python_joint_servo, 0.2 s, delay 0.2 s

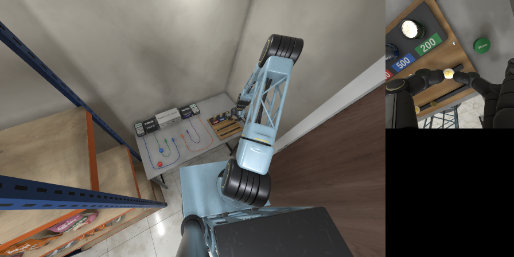R joints 28 59 2 104 -5 16 86, 635 -281 851, 3 -1 -100, -31 -95 0, 15, tips 0 -22 158, 30 116 165, 0 16 160, -30 113 166. Torso joints 690. Base. Camera 8 192 1827, 52 -7 -85, -14 -99 0
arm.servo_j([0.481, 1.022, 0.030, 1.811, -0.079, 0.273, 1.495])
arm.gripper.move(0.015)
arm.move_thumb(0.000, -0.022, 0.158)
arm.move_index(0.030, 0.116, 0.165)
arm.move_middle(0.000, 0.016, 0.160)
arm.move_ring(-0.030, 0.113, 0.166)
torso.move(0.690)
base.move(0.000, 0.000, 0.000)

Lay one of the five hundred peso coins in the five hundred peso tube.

arm.servo_j([0.328, 0.934, -0.004, 1.956, -0.004, -0.011, 1.578])
arm.gripper.move(0.000)
arm.move_thumb(0.000, -0.019, 0.156)
arm.move_index(0.030, 0.115, 0.165)
arm.move_middle(0.000, 0.012, 0.158)
arm.move_ring(-0.030, 0.107, 0.170)
